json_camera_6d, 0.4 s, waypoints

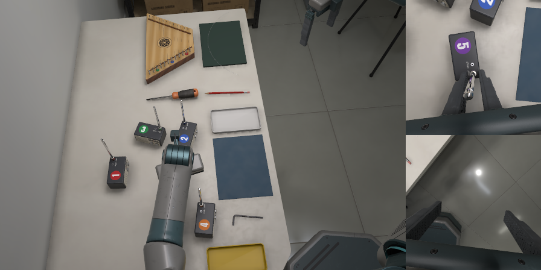R 400 -361 1253, 4 51 86, 77 -57 30, 128. L -68 139 1148, -2 30 95, 95 -28 11, 23. Camera 1126, -4 -51 -86
{"right": {"position": [0.400, -0.361, 1.253], "rotation": [-0.640, -0.648, 0.413, 0.767, -0.569, 0.296], "gripper": 0.128}, "left": {"position": [-0.068, 0.139, 1.148], "rotation": [-0.298, -0.912, 0.284, 0.954, -0.277, 0.110], "gripper": 0.023}}

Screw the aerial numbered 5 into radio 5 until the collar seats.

{"right": {"position": [0.400, -0.361, 1.253], "rotation": [-0.640, -0.648, 0.413, 0.767, -0.570, 0.295], "gripper": 0.128}, "left": {"position": [-0.066, 0.136, 1.147], "rotation": [-0.598, -0.771, 0.219, 0.796, -0.538, 0.279], "gripper": 0.023}}
